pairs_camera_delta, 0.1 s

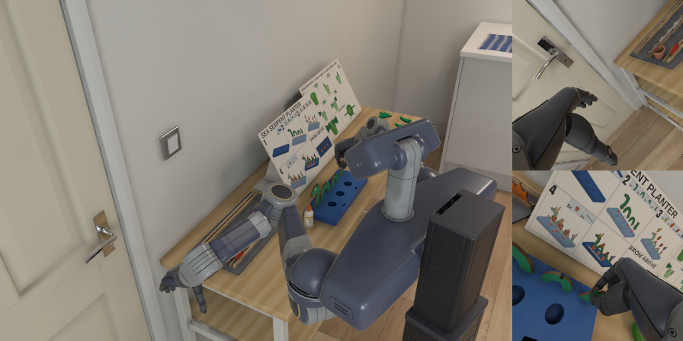R 347 -23 1922, -1 83 56, -82 -33 47, 0, tips 15 38 123, 16 53 126, 6 45 62, -10 43 56, -22 42 51. L -173 327 1234, 5 84 55, 69 37 -63, 96, tips 15 12 123, 21 -106 124, 4 -106 125, -13 -107 122, -28 -104 102. Base. Camera 1891, -5 -83 -55

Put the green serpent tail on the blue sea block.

R: position x=+0 y=+5 z=+4 rotation rx=-0.1 ry=-0.1 rz=+0.2 thumb thumb_x=+3 thumb_y=+13 thumb_z=-5 index index_x=+2 index_y=-14 index_z=-6 middle middle_x=+0 middle_y=+0 middle_z=+0 ring ring_x=+0 ring_y=+0 ring_z=+0 little little_x=+0 little_y=+0 little_z=+0 | L: position x=+0 y=+0 z=+0 rotation rx=+0.0 ry=+0.0 rz=+0.0 | base forward=+0 left=+0 turn_left=+0.0
